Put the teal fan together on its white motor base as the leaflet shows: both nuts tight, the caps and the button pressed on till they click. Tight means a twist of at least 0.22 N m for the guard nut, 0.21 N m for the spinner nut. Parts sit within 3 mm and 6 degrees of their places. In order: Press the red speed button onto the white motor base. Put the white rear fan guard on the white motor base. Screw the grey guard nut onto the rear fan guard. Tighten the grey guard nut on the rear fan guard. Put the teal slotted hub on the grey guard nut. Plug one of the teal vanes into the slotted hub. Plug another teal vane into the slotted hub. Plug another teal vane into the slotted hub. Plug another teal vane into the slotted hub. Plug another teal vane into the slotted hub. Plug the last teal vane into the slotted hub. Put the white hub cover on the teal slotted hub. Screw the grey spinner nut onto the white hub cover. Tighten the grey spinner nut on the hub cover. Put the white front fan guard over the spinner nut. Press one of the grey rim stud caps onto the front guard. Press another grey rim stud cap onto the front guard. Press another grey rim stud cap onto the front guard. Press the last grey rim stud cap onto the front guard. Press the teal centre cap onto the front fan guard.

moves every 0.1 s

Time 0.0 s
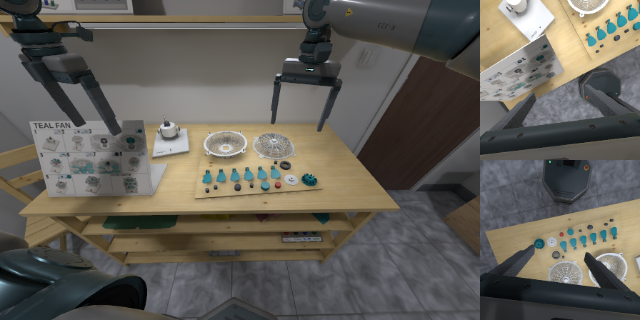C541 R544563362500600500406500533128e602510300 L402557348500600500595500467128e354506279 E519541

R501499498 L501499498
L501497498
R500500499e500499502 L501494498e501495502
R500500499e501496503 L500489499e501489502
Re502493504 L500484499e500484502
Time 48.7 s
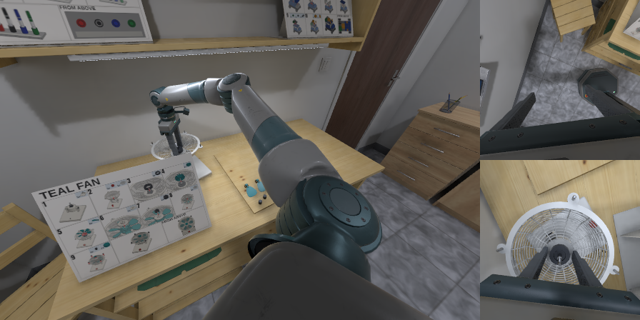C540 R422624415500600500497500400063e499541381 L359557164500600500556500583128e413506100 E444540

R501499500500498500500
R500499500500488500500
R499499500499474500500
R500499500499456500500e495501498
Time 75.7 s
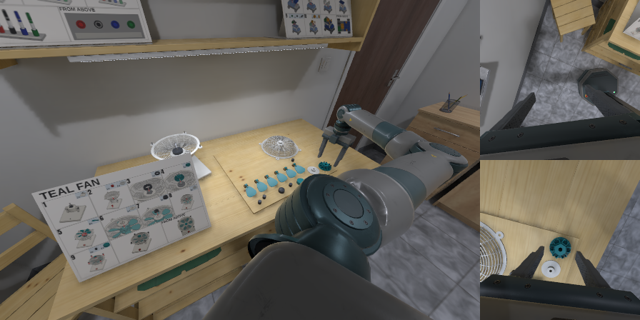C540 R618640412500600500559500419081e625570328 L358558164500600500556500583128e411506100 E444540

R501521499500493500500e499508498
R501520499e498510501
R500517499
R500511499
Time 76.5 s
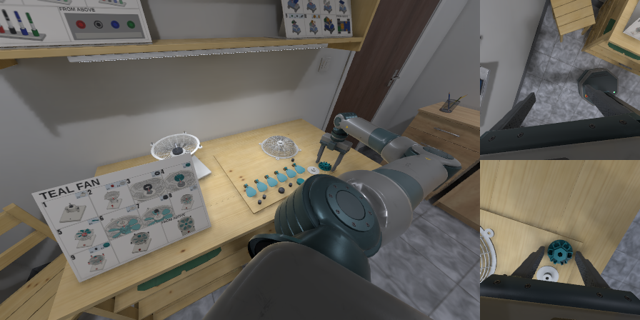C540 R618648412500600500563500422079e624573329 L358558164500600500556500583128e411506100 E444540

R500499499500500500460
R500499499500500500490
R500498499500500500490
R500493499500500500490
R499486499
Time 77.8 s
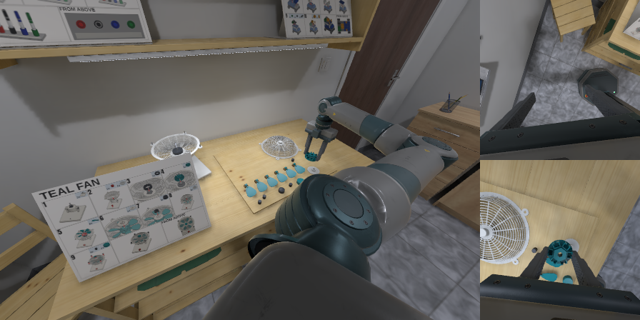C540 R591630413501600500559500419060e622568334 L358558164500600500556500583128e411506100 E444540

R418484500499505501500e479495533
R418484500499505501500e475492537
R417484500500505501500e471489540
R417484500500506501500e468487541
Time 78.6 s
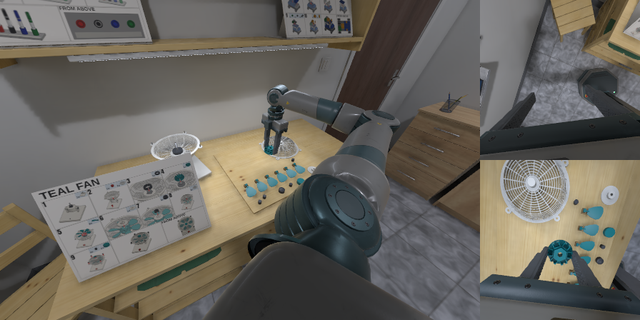C540 R540621414501600500549499413060e601560361 L358557164500600500556500583128e412506100 E444540

R418484500500505501500
R418484499500505501500
R419484500500505500500
R419484500500506500500
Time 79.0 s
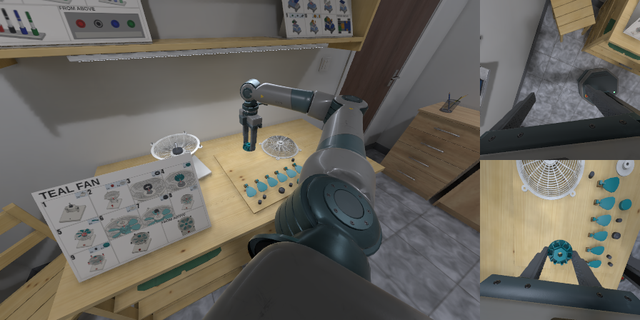C540 R509615414501600499543499410060e583553374 L358558164500600500556500583128e412506100 E444540

R418483500501506501500e433479529
R418484499501505501500e431479525
R418484500501505501500e427477521
R418484500501505501500
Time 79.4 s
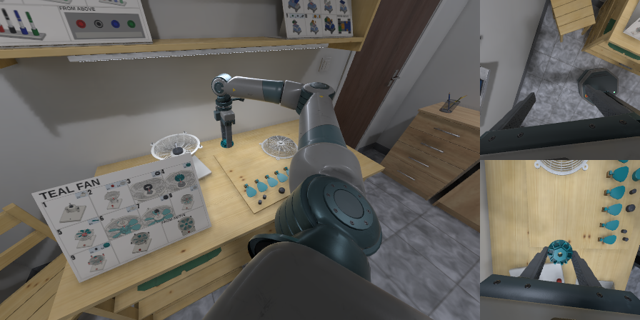C540 R485611414501600499538499408060e560546383 L359558164500600500556500583128e412506100 E444540

R418485500501505500500
R418486500501505500500
R418487500500505501500
R419488500501506501500
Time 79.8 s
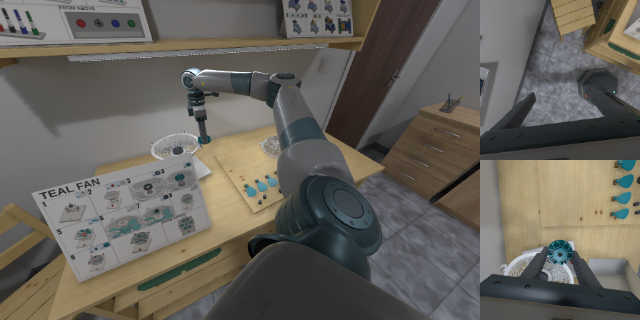C540 R457606414501600499533499405060e533541386 L359558164500600500556500583128e412506100 E444540

R424490500501506501500
R432492500501505501500
R443495500501505501500
R455499500501505501500
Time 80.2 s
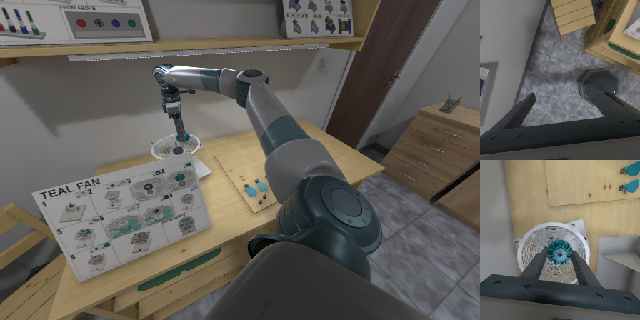C540 R432603415501600499526499404060e509539384 L359558164500600500556500583128e413506100 E444540

R469504501501506501500
R481507501501505501500
R491508501501504500500
R497507500500504500500
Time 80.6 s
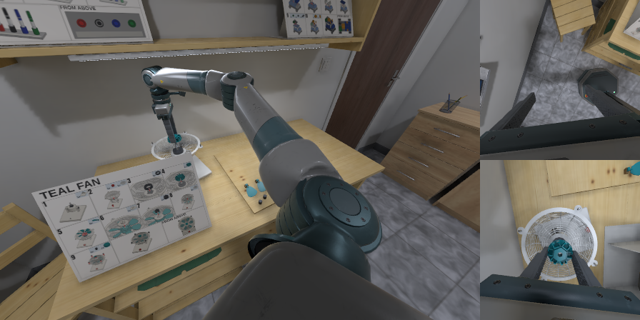C540 R421605415500600500520500402060e500540381 L359558164500600500556500583128e413506100 E444540

R500505500
hold
hold
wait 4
R503500500
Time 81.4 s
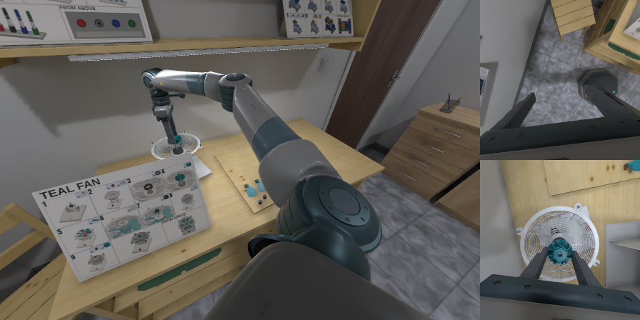C540 R421607415500600500518499402060e499541381 L359558164500600500556500583128e413506100 E444540

hold
hold
hold
hold
R501500500
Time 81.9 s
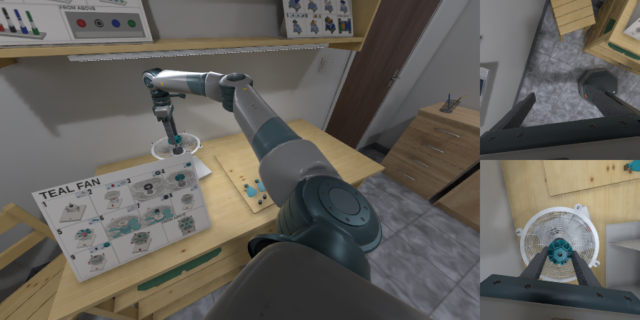C540 R421607415500600500518499402060e499541381 L359558164500600500556500583128e413506100 E444540

R501502500501500501500
R500505500
R501508500
R501511499
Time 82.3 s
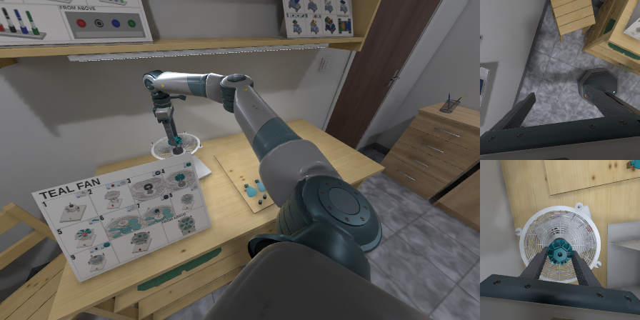C540 R421609415500600500518500402060e500541382 L359558164500600500556500583128e413506100 E444540

R502514499e498504500
R501517500
R501517500
R501517500
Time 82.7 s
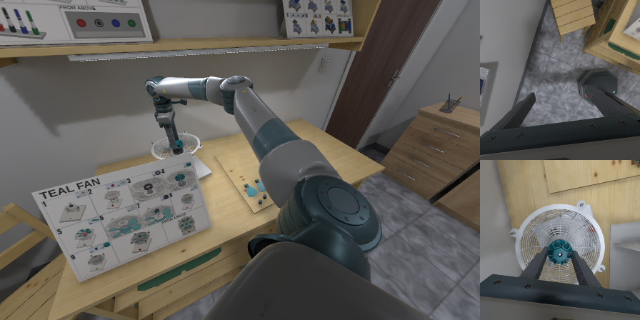C540 R421615415500600500518500402060e500543382 L359557164500600500556500583128e413506100 E444540

R501517499
R502514500
R501510499
R501506499
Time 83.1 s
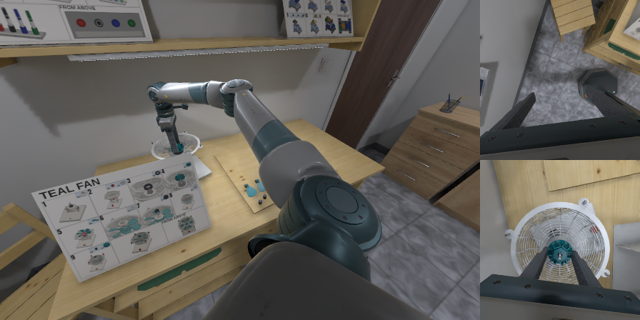C540 R421619415500600500517501402060e500545382 L359557164500600500556500583128e413506100 E444540

R501503499
hold
hold
hold
R501500499500500500514
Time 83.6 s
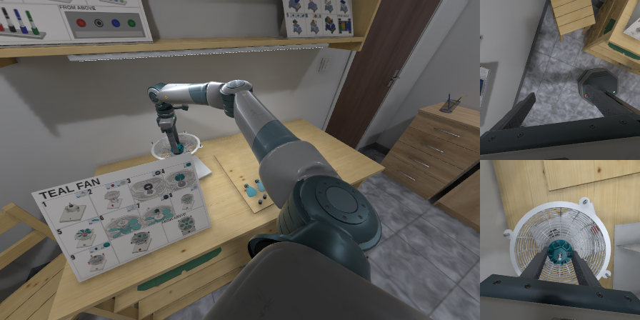C540 R421620415500600501518501402060e500546382 L359557164500600500556500583128e413506100 E444540

hold
hold
hold
R502495500
R502489500
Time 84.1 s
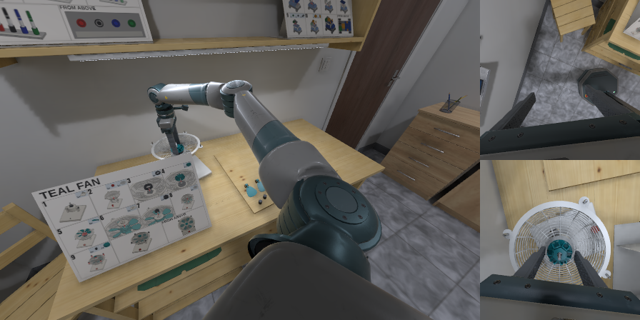C540 R421620415500600501518501402074e500546382 L359557164500600500556500583128e413506100 E444540

R502479500
R502469499
R507459497
R516452492
